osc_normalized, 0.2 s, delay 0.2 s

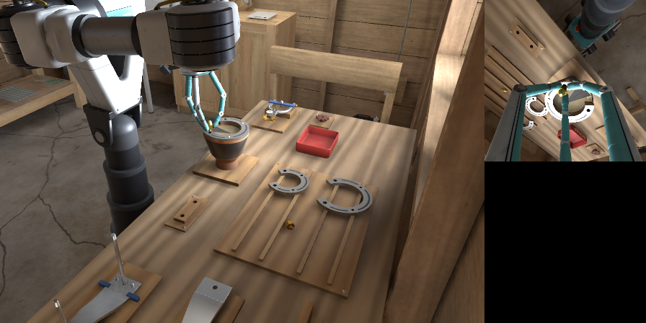R 235 99 146, 16 -3 -99, -33 94 -8, 16, tips 0 -15 199, 10 5 197, -14 8 199. Camera 754 -690 630, -39 75 -54, 89 46 1

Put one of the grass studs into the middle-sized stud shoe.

[-0.002, 0.002, -0.010, -0.006, 0.008, 0.002, 0.99, 0.000, 0.000, 0.000, 0.000, 0.000, 0.000, 0.000, 0.000, 0.000]
